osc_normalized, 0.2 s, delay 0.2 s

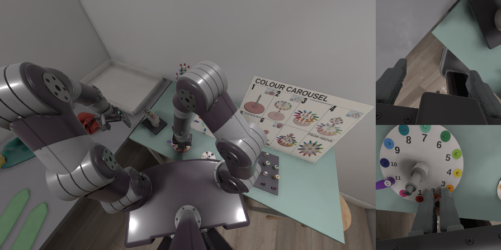R 267 -18 66, 0 -1 -100, -27 -96 1, 11. L 378 300 183, 1 0 -100, 0 -100 0, 94. Base. Camera 8 -8 747, 50 -7 -86, -14 -99 0

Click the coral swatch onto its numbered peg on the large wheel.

[0.000, 0.005, -0.004, -0.008, 0.002, 0.013, 1.00, 0.000, 0.000, 0.000, 0.000, 0.000, 0.000, -1.00, 0.000, 0.000, 0.000]
